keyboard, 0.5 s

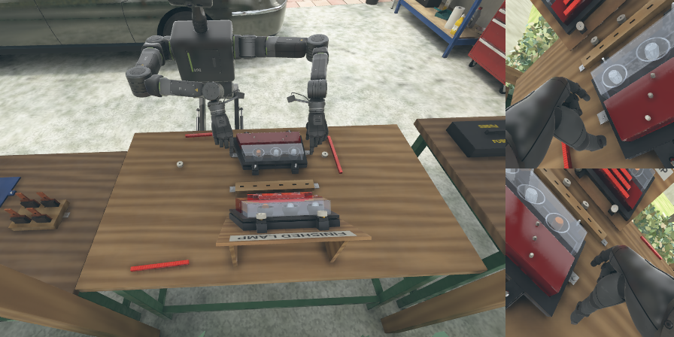R -106 731 721, 0 100 0, 30 0 -95, 62, tips 15 -7 124, 15 97 125, 6 44 74, -10 40 66, -21 39 59. L 234 734 728, 0 100 0, -4 0 100, 47, tips 15 -5 125, 15 -89 126, 6 -43 74, -10 -40 66, -21 -39 60. Base. Camera 783, 0 77 63, 100 1 0

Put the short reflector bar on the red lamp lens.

R> a52 w41 e4 x24 thumb 1 9 -6 index 2 -21 -17
